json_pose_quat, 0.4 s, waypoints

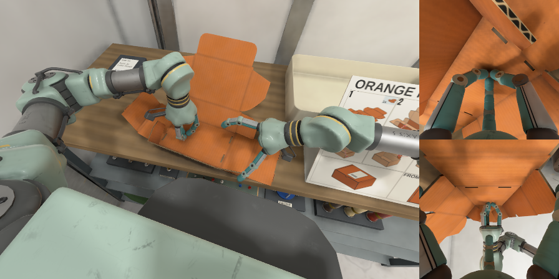R 409 44 915, 7 79 -61, -84 38 40, 142, tips 0 -109 127, 96 54 128, -54 31 146. L 419 221 857, 0 0 -100, 41 91 0, 6, tips 0 11 146, 10 -5 146, -9 -5 146. Base. Head 19 55. Camera 90 22 1364, 54 18 -82, 32 -95 0
{"right": {"position": [0.409, 0.044, 0.915], "rotation": [0.236, -0.415, 0.797, 0.371], "gripper": 0.142, "thumb": [0.000, -0.109, 0.127], "index": [0.096, 0.054, 0.128], "middle": [-0.054, 0.031, 0.146]}, "left": {"position": [0.419, 0.221, 0.857], "rotation": [0.002, 0.211, 0.977, 0.001], "gripper": 0.006, "thumb": [0.000, 0.011, 0.146], "index": [0.010, -0.005, 0.146], "middle": [-0.009, -0.005, 0.146]}, "base": [0.000, 0.000, 0.000], "head": [0.325, 0.966]}

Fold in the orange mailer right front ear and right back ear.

{"right": {"position": [0.410, 0.051, 0.913], "rotation": [0.224, -0.421, 0.807, 0.349], "gripper": 0.115, "thumb": [0.000, -0.085, 0.140], "index": [0.065, 0.038, 0.147], "middle": [-0.017, 0.010, 0.140]}, "left": {"position": [0.419, 0.222, 0.844], "rotation": [-0.001, 0.212, 0.977, 0.000], "gripper": 0.011, "thumb": [0.000, 0.014, 0.148], "index": [0.010, -0.007, 0.148], "middle": [-0.013, -0.006, 0.148]}}
